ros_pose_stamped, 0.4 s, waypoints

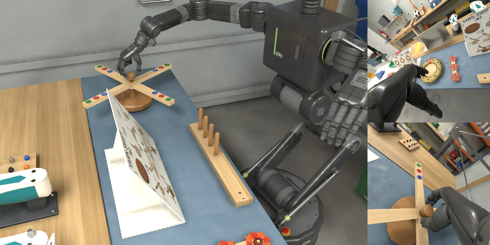R 545 -444 153, 0 -1 -100, 98 -18 0, 38, tips 15 20 124, 24 73 126, 6 73 126, -10 42 58, -22 40 53. L 361 463 384, 0 0 -100, -96 -29 0, 96, tips 15 12 123, 21 -106 124, 4 -106 125, -13 -107 122, -28 -104 102. Base. Camera 990 865 852, -39 -72 -58, -88 48 0
right_pose: {position: {x: 0.5447, y: -0.4444, z: 0.1526}, orientation: {x: 0.768, y: 0.640, z: -0.005, w: 0.002}}
right_gripper: {position: 0.0384}
right_thumb: {thumb_x: 0.0154, thumb_y: 0.0196, thumb_z: 0.1244}
right_index: {index_x: 0.0239, index_y: 0.0726, index_z: 0.1255}
right_middle: {middle_x: 0.0057, middle_y: 0.0734, middle_z: 0.1257}
right_ring: {ring_x: -0.0103, ring_y: 0.0418, ring_z: 0.0580}
right_little: {little_x: -0.0216, little_y: 0.0401, little_z: 0.0528}
left_pose: {position: {x: 0.3612, y: 0.4630, z: 0.3842}, orientation: {x: -0.805, y: 0.594, z: -0.003, w: 0.001}}
left_gripper: {position: 0.0960}
left_thumb: {thumb_x: 0.0151, thumb_y: 0.0120, thumb_z: 0.1231}
left_index: {index_x: 0.0211, index_y: -0.1057, index_z: 0.1242}
left_middle: {middle_x: 0.0040, middle_y: -0.1062, middle_z: 0.1253}
left_ring: {ring_x: -0.0125, ring_y: -0.1069, ring_z: 0.1216}
left_little: {little_x: -0.0281, little_y: -0.1044, little_z: 0.1022}
base: {forward: 0.0000, left: 0.0000, turn_left: 0.000}

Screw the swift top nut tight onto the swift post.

right_pose: {position: {x: 0.5454, y: -0.4458, z: 0.1532}, orientation: {x: 0.516, y: 0.857, z: 0.000, w: 0.000}}
right_gripper: {position: 0.0340}
right_thumb: {thumb_x: 0.0154, thumb_y: 0.0226, thumb_z: 0.1244}
right_index: {index_x: 0.0239, index_y: 0.0690, index_z: 0.1255}
right_middle: {middle_x: 0.0067, middle_y: 0.0694, middle_z: 0.1257}
right_ring: {ring_x: -0.0103, ring_y: 0.0405, ring_z: 0.0663}
right_little: {little_x: -0.0208, little_y: 0.0389, little_z: 0.0598}
left_pose: {position: {x: 0.3617, y: 0.4633, z: 0.3844}, orientation: {x: -0.804, y: 0.594, z: -0.002, w: 0.001}}
base: {forward: -0.0001, left: -0.0001, turn_left: 0.000}
